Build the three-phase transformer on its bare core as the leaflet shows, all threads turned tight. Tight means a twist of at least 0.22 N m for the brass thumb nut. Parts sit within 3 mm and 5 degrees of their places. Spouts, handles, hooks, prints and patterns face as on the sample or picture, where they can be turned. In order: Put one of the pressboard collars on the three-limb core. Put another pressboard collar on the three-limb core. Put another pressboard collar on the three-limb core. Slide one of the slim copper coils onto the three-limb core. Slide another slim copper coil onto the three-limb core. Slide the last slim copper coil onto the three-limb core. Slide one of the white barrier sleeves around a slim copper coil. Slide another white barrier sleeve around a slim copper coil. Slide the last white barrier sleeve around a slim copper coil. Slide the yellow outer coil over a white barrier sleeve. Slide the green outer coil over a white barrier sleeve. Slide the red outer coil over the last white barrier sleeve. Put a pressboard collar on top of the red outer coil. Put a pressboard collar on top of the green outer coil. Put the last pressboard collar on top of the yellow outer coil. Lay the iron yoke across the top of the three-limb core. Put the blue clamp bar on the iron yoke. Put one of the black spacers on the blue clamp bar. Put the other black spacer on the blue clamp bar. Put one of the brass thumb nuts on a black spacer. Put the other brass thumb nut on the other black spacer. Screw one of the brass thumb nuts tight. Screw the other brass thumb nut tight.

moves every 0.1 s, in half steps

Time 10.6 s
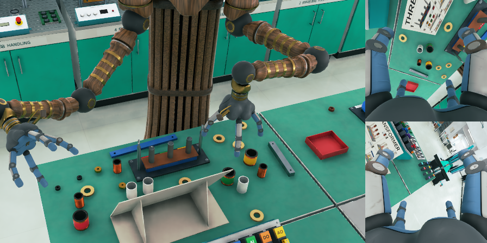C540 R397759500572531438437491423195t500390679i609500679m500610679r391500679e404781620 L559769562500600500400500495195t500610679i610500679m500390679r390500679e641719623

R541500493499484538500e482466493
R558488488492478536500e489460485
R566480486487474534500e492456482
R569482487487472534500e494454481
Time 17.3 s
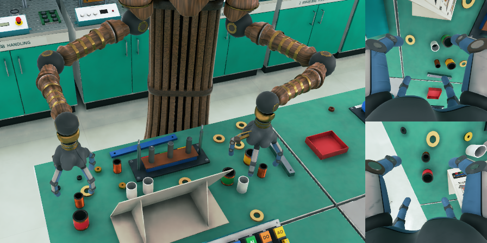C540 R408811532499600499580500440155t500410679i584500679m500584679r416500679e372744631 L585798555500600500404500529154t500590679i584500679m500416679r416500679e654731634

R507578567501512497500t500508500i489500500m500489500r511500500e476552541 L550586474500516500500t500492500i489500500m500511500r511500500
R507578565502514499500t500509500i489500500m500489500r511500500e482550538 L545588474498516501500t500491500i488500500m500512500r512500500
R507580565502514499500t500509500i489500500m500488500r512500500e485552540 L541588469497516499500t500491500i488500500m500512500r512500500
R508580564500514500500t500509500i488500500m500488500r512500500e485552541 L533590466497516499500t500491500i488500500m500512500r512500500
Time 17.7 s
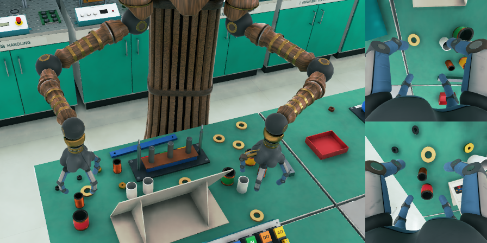C540 R410829546500600500573500432130t500421679i570500679m500570679r430500679e366755642 L595818549500600501409499541129t500579679i570500679m500430679r430500679e654741635

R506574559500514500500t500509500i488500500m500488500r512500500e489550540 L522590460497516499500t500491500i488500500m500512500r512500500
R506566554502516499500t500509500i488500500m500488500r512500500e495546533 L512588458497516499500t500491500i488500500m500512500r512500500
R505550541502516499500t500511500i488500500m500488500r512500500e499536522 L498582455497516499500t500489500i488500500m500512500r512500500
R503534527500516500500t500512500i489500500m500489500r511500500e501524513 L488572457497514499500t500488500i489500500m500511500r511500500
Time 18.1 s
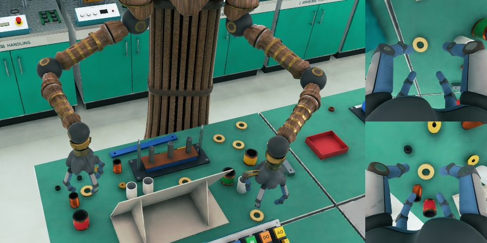C540 R411844557500600500565500424103t500433679i556500679m500556679r444500679e363765651 L598837539500600501414499552102t500567679i555500679m500445679r445500679e648750630

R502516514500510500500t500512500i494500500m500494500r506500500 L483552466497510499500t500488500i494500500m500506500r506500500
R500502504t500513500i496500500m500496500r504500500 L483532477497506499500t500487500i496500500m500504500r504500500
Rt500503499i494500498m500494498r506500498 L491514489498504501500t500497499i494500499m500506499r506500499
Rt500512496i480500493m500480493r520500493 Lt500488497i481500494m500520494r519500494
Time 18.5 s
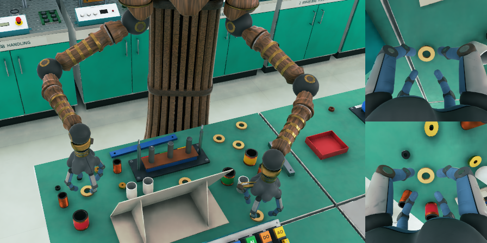C540 R411846559500600500561500421081t500447679i548500679m500548679r452500679e363766652 L595846533500600501418500557080t500552679i548500679m500452679r452500679e641754626

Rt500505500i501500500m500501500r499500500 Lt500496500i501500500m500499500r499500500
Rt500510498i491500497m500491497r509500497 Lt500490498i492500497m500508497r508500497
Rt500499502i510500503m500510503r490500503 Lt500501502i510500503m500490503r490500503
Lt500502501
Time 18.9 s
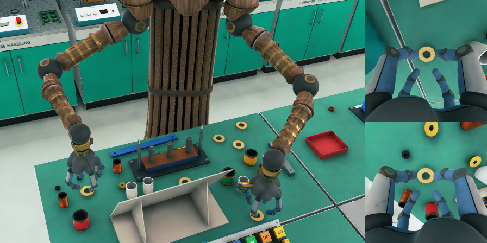C540 R411846559500600500561500421064t500456677i539500676m500539676r461500676e363766652 L595846533500600500418500557064t500544677i540500676m500461677r460500676e641754626

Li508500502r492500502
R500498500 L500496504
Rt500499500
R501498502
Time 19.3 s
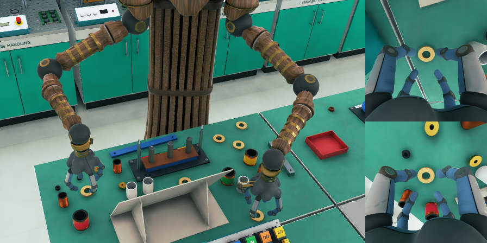C540 R411846558500600500561500421076t500452679i548500679m500548678r452500678e363766652 L594846534500600500418500557076t500548679i548500679m500453679r452500679e641754626

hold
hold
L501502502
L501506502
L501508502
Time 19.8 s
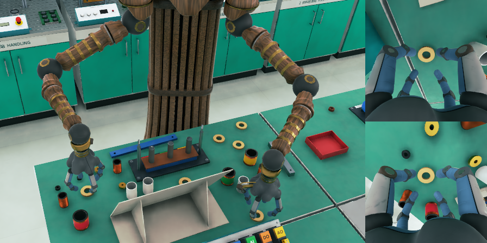C540 R411846558500600500561500421076t500452679i548500679m500548678r452500678e363766652 L594847534500600500418500557076t500548679i548500679m500453679r452500679e641755626

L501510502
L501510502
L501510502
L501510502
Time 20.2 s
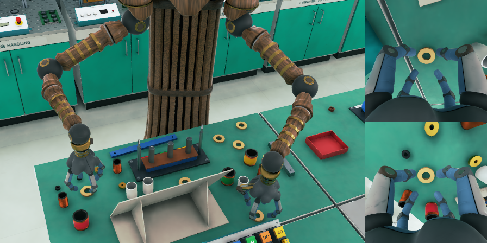C540 R411846558500600500561500421076t500452679i548500679m500548678r452500678e363766652 L594849534500600500418500557076t500548679i548500679m500453679r452500679e640756626

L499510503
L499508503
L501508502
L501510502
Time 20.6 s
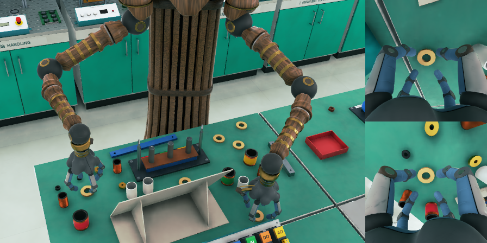C540 R411846558500600500561500421076t500452679i548500679m500548678r452500678e363766652 L594852534500600500418500557076t500548679i548500679m500453679r452500679e640757625

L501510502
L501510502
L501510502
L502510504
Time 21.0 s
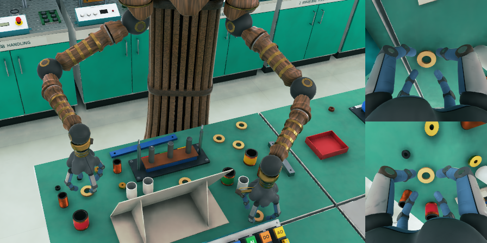C540 R411846558500600500561500421076t500452679i548500679m500548678r452500678e363766652 L594854533500600500418500557076t500548679i548500679m500453679r452500679e639758625

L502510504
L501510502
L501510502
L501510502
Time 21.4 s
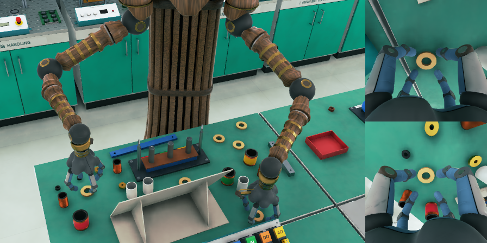C540 R411846558500600500561500421076t500452679i548500679m500548678r452500678e363766652 L594857534500600500418500557076t500548679i548500679m500453679r452500679e638760625

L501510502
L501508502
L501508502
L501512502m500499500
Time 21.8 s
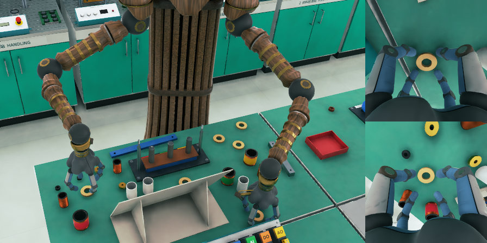C540 R411846558500600500561500421076t500452679i548500679m500548678r452500678e363766652 L594858533500600500418500557075t500548679i548500679m500453679r452500679e638760625

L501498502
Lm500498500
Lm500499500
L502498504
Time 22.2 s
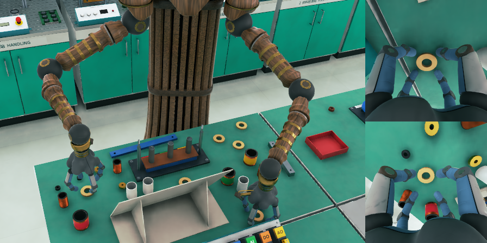C540 R411846558500600500561500421076t500452679i548500679m500548678r452500678e363766652 L594858533500600500418500557076t500548679i548500679m500452679r452500679e638760625

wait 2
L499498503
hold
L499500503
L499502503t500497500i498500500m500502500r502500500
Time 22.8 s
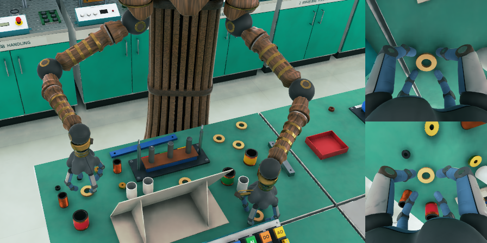C540 R411846558500600500561500421076t500452679i548500679m500548678r452500678e363766652 L594858534500600500418500557076t500548679i548500679m500452679r452500679e638760625

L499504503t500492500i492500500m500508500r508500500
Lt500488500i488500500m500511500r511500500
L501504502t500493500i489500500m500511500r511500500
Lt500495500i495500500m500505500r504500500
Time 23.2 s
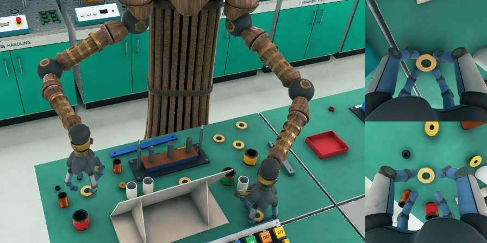C540 R411846558500600500561500421076t500452679i548500679m500548678r452500678e363766652 L594858534500600500418500557056t500538679i537500679m500462679r462500679e638760625

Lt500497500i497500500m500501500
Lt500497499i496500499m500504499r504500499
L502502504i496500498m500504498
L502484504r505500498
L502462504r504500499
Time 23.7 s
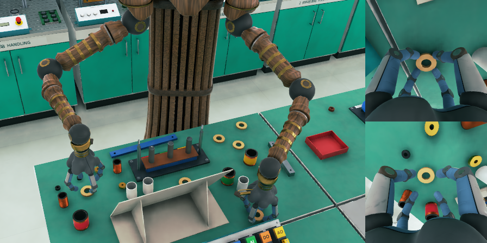C540 R411846558500600500561500421076t500452679i548500679m500548678r452500678e363766652 L594856534500600500418500557054t500536679i536500678m500462678r462500679e638760625

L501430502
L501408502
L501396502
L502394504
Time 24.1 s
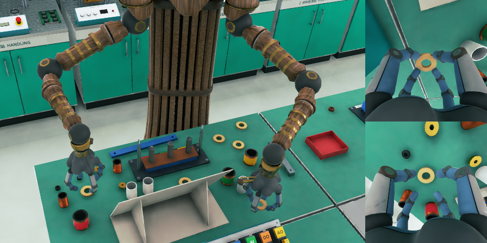C540 R411846558500600500561500421076t500452679i548500679m500548678r452500678e363766652 L594836534500600500418500557054t500537679i536500678m500462678r462500679e642750626

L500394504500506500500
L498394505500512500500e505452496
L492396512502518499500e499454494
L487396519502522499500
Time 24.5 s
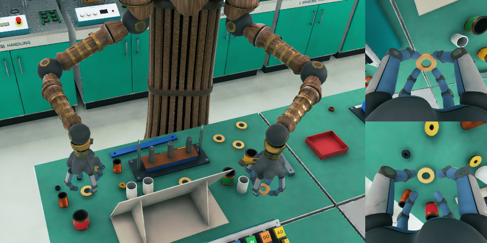C540 R411846558500600500561500421076t500452679i548500679m500548678r452500678e363766652 L592813535500600499424501565054t500537679i536500678m500462678r462500679e645738626

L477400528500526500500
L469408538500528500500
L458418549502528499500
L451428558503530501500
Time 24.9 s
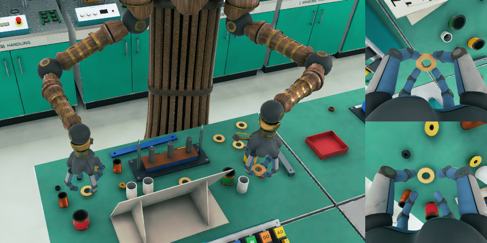C540 R411846558500600500561500421076t500452679i548500679m500548678r452500678e363766652 L584794544501600499440501580054t500537679i536500678m500462678r462500679e648727628

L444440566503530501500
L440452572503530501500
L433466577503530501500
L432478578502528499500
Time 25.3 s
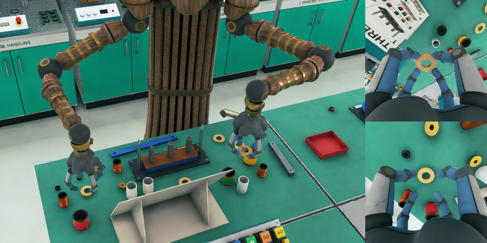C540 R411846558500600500561500421076t500452679i548500679m500548678r452500678e363766652 L571785559501600499459501591054t500537679i536500678m500462678r462500679e649721629

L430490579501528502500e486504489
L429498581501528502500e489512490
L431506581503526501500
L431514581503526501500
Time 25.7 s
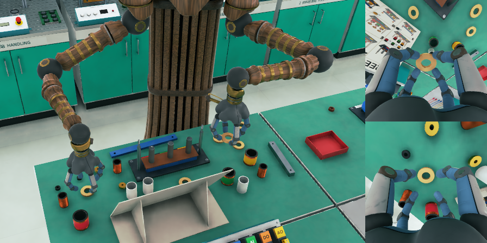C540 R411846558500600500561500421076t500452679i548500679m500548678r452500678e363766652 L557784574501600499476501597054t500537679i536500678m500462678r462500679e647721628

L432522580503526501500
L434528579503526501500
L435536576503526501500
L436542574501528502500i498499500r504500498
